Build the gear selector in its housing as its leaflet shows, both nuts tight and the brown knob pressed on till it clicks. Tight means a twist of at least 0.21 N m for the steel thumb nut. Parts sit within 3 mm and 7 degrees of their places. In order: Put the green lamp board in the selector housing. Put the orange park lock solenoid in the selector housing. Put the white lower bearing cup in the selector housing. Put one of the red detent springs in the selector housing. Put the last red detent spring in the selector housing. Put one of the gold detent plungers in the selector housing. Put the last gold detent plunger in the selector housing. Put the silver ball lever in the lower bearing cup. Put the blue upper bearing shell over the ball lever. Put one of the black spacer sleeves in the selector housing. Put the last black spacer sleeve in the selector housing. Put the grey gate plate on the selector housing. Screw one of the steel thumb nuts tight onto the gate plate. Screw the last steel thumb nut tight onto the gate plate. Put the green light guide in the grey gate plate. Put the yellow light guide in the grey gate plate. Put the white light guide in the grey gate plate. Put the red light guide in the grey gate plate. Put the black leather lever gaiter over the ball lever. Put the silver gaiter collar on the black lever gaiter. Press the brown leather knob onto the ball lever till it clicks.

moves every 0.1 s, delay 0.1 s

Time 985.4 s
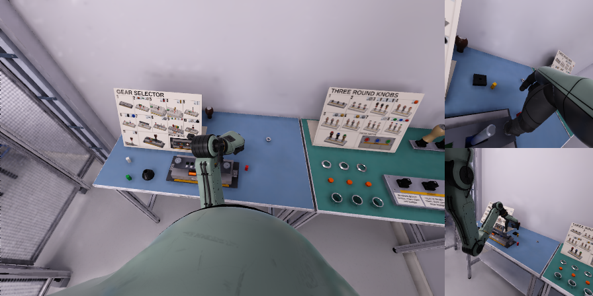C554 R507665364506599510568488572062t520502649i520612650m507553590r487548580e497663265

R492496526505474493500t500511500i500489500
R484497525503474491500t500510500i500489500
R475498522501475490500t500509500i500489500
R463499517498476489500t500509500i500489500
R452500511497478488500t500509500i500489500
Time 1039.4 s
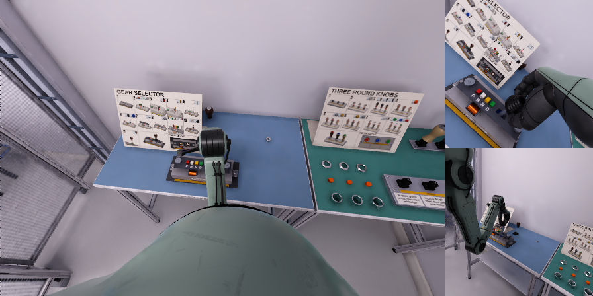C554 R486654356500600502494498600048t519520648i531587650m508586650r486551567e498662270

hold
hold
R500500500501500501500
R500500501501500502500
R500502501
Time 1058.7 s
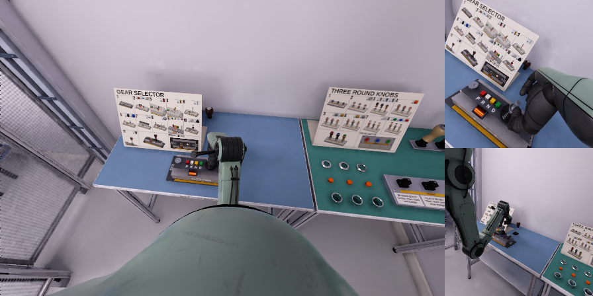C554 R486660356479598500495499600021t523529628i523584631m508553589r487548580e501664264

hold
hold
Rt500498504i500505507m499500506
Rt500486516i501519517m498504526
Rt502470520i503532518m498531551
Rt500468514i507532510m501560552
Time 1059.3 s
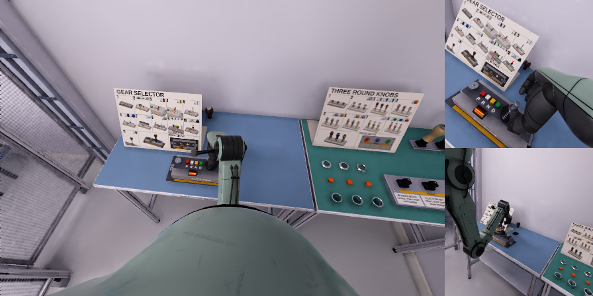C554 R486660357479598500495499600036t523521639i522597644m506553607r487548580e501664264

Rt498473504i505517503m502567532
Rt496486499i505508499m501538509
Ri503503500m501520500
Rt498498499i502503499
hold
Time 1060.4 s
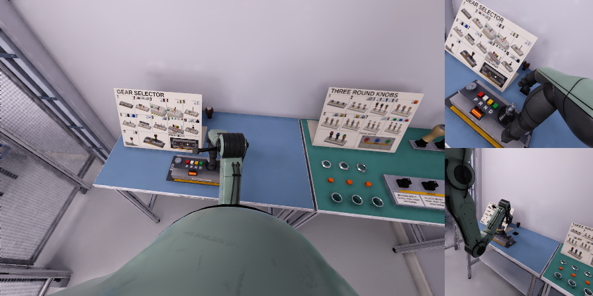C554 R489657359480598500493499600113t519491648i531621650m508624650r487548580e502663267

R528486543500489494500t500511500i500490500m500489500
R527488550500488493500t500509500i500490500m500489500
R523489553501487492500t500509500i500490500m500489500
R518490556502487492500t500506500i500489500m500489500
R513491557502487492500i500496500m500489500
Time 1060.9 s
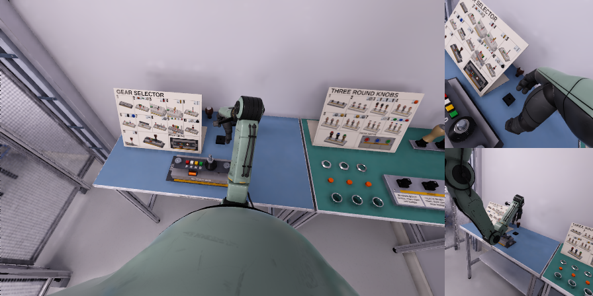C554 R502650384493600496472501596078t519508649i530604650m508607650r487548580e508653294

R508492558503486491500t500503500i500496500m500495500
R504493558504486491500m500496500
R499493556505486492500t500503500
R496493554505487493500t500499500
R491493551506488493500t500508500i500495500m500495499r500500498
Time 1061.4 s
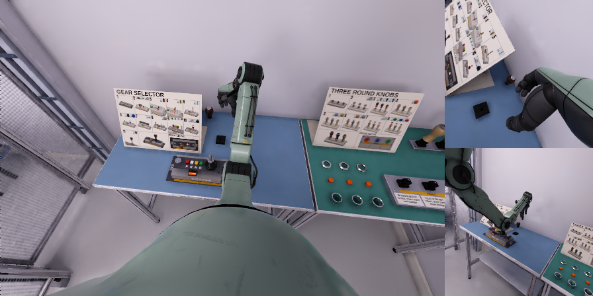C554 R506646416508600500448504585067t519513649i530598650m508598650r487548580e511634318

R487494548506488493500t500501500i500499500m500500499r500501500
R484495543506489494500t500505500i500498500m500498500r500500499
R480496539506490495500t500498500i500502500m500503501r500500501
R480497531505492496500
R482498521503495498500m500502500
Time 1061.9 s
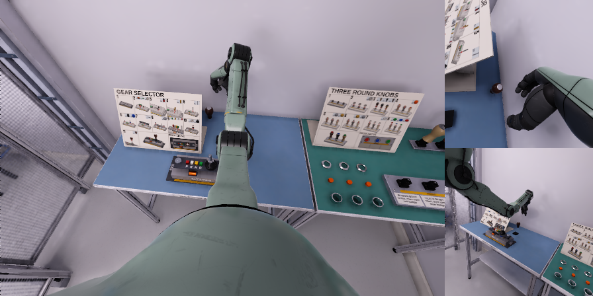C554 R499643440518598510431505573062t519516649i530596650m508597650r487548579e508614334

R488499511502497499500
R494500504
hold
R499500500
hold
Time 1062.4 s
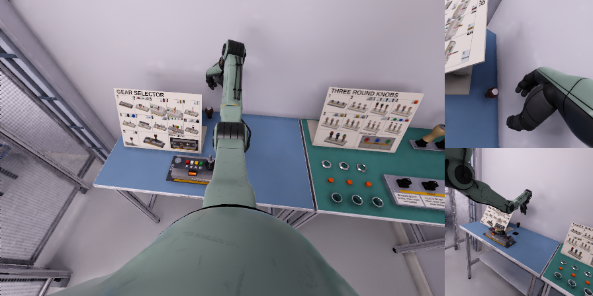C554 R495643445519597513429505570064t519515649i530597650m508598650r487548580e505608337

hold
hold
R500504500e500505499
R500511500e500513499
R500519500e500520499
R500525500e500524499
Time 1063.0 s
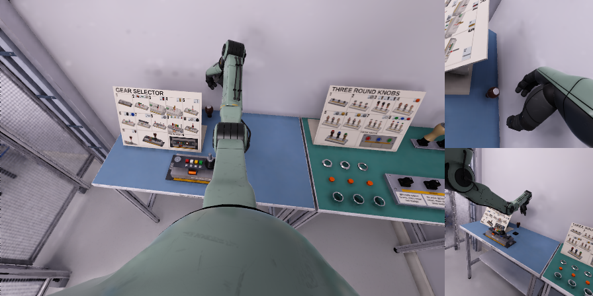C554 R495643445519597513429505570064t519515649i530597650m508598650r487548580e505607337

R500528500e500525498
R500526500e500524499
R500522500e500523499
R500521500e500522500
R500518500e500521500
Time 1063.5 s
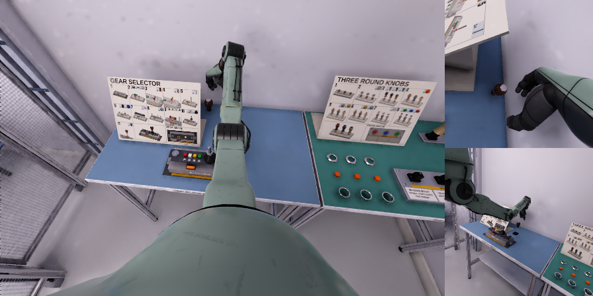C554 R495644445519597513429505570064t519515649i530597650m508598650r487548580e505608337

R500510500e500515500
hold
hold
hold
hold
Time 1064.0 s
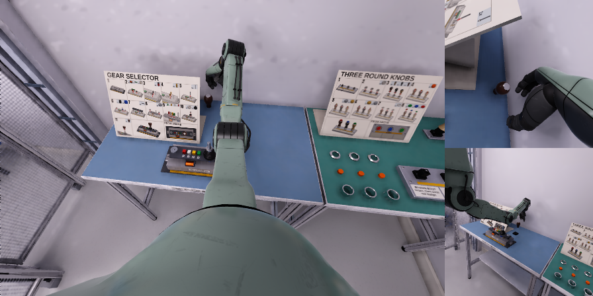C554 R495642445519597513429505570064t519515649i530597650m508598650r487548580e505608337

hold
R500503500
R499505500501500500500
hold
hold
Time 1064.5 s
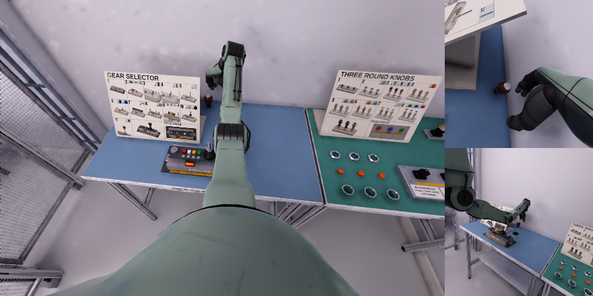C554 R495644445519597514429504570064t519515649i530597650m508598650r487548580e505609337

R500501499
hold
hold
hold
R490503502
R479506504
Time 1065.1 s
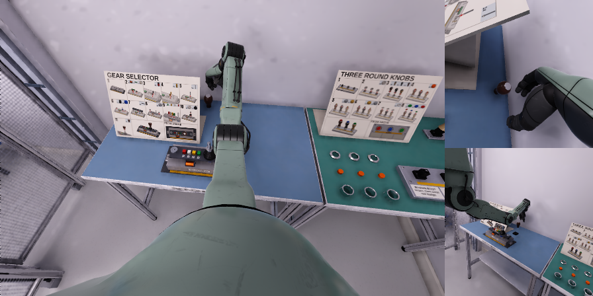C554 R495644445519597514429504570064t519515649i530597650m508598650r487548580e505610336

R474509506500499501500
R475509507501498502500
R479507508501497503500
R485504509501496503500
R491502506500497502500
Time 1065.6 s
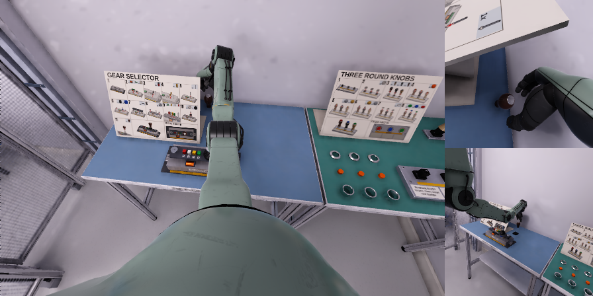C554 R482648448516598515427502568064t519515649i530597650m508598650r487548580e500606338

R496501502
R498500501501500501500
hold
hold
hold
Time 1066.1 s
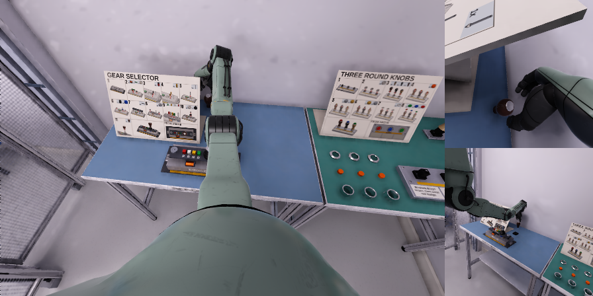C554 R479649450514598516425500566064t519515649i530597650m508598650r487548580e499603340

hold
R500507501500496500500
R499514501500493500500
R500515501500495500500
R500513501
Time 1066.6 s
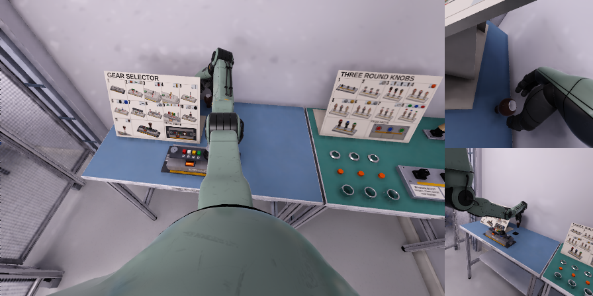C554 R479653450513598516421500561064t519515649i530597650m508598650r487548580e499601340

R500513500
R500513499
R500512500
R500511500
R500507500
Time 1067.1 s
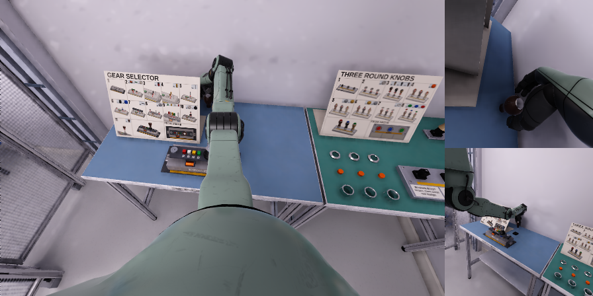C554 R479659450513598516421500561064t519515649i530597650m508598650r487548580e500601341

R500503500
R500500500
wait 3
R500500500
hold
hold
Rt500504500i500496500m500496500
Rt500505500i500495500m500495500
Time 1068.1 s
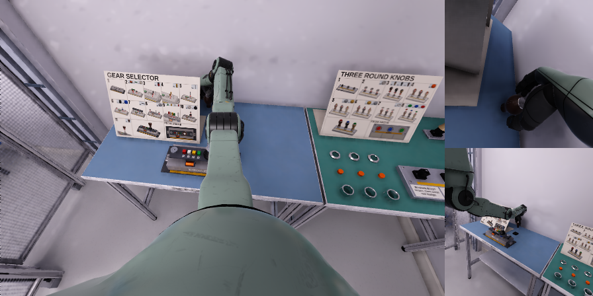C554 R479661450513598516421500561064t519515649i530597650m508598650r487548580e500601340

Rt500505500i500495500m500495500
Rt500504500i500495500m500495500
Rt500504500i500494500m500495500
Rt500504500i500494500m500495500
Rt500504500i500494500m500495500
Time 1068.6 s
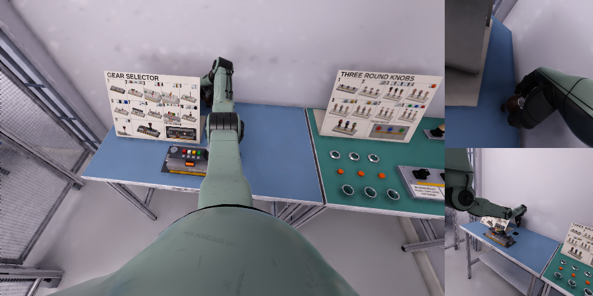C554 R479661450513598516421500561051t519521649i530590650m508591650r487548580e500601340

Rt500505500i500494500m500495500
Rt500501500i500499500m500495500
Rm500495500
Rt500507499i500495499m500498499
Rt501519497i499489498m500494498r500500497
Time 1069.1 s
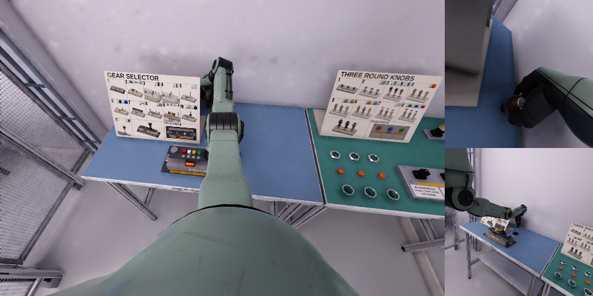C554 R479661450513598517421500561044t519522649i531586651m508584650r487548580e500601341

R501496499t502525494i499487497m500491496r500500496
R503487497500499500500
R509481493500498499500i498486497m499490497r500500497
R520482488500498498500t503524495i498485497m499489497r500500497
R528485487500498498500t503527493i498484496m499488496r500500497
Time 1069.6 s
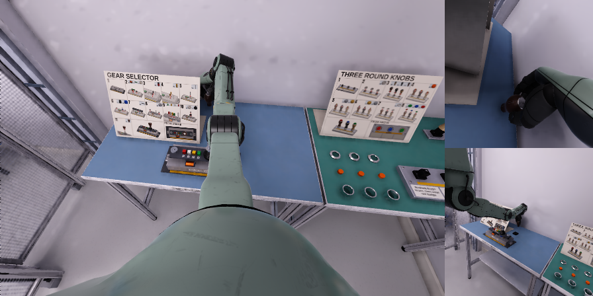C554 R481656449513598517420501560040t519525649i531585650m508584650r487548575e501604339

R532486492t503530492i498482495m500487495r500501497
R525490497t504532491r500501497
R512495499r500501497
Rr500501497
hold
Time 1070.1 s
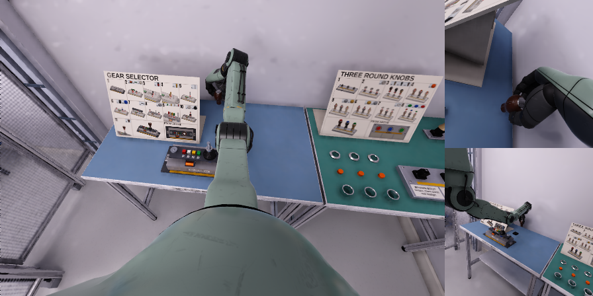C554 R493651445514597517419502558040t519525649i531584650m508583649r487550571e507608337

hold
R500498500r500502498
R500495500e500493501
R500489500e500487500
R500484500e500483500
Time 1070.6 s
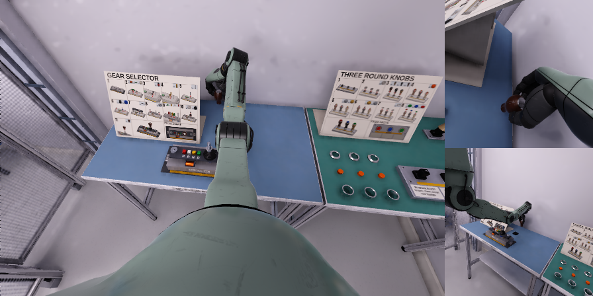C554 R493651445515597517419502558039t519525649i531584650m508583649r487552567e507608337

R500480499e500481500
R500475499e500478501
R500472500e500476501
R500475500e500476501
R500477500e500477501
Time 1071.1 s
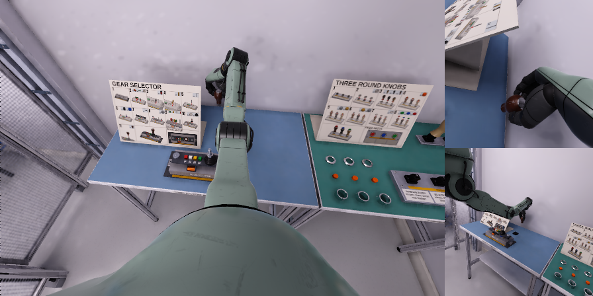C554 R493649445515597517419502558039t519525649i531584650m508583649r487552567e507608337

R500478499e500478500
R500477500e500478501
R500479500e500478501
R500479500e500478500
R500478499e500478500
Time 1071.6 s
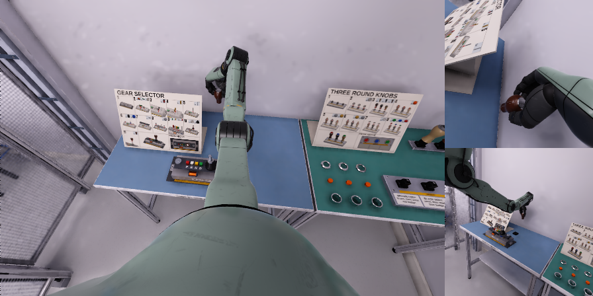C554 R493649445515597517419502558039t519525649i531584650m508583649r487552567e507607337

R500478499e500478500
R500477500e500477501
R500477500e500477501
R500478500e500478501
R500479499e500479500
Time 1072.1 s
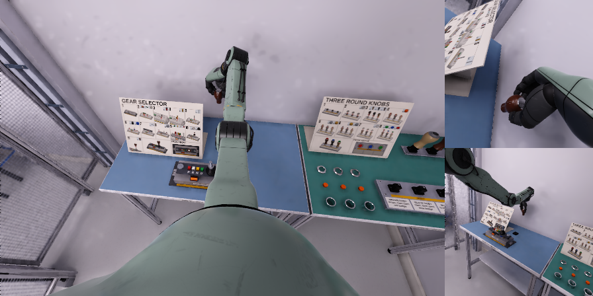C554 R494649445515597517419502558039t519525649i531584650m508583649r487552567e507607337

R500478500e500478500
R500479500e500477501
R500482500t505532491i497482495m500488496e500478500
R500488500e500484500
R500493500e500492500
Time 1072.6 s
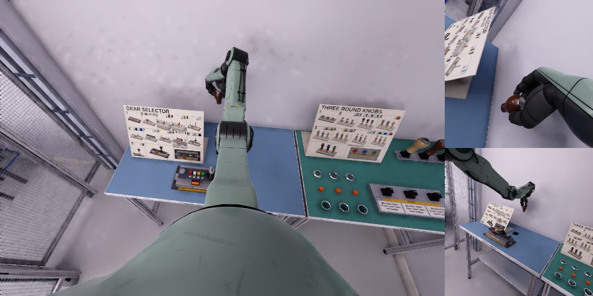C554 R494650445515597517419502558040t519525649i531584650m508583649r487552567e507608337

hold
hold
hold
hold
R498501487500499500500
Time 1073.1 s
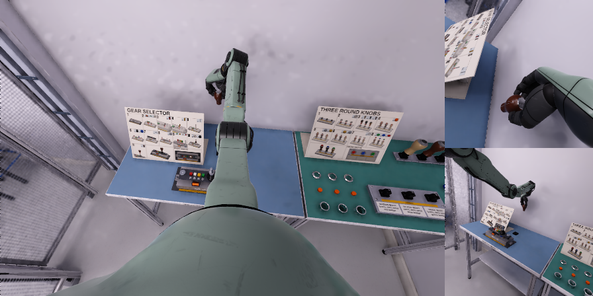C554 R494651445515597517419502558040t520525649i531584650m508583649r487552567e507608337

R496504475500498500500
R495507466499498500500
R495505463499497501500
R495506461499497501500
R495506457499498500500
